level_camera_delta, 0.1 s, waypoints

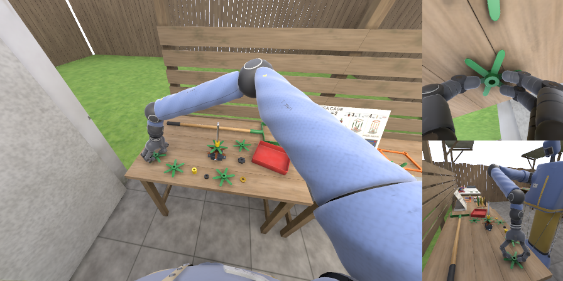R -347 672 578, -29 95 13, -63 -9 -77, 37, tips 0 -34 158, 15 26 160, -15 25 161. Base. Head 1 43. Camera 689, 0 69 73, 100 0 0

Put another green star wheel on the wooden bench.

R500496501500500500510t500500500i500506500m500506500 B500500500 E499500
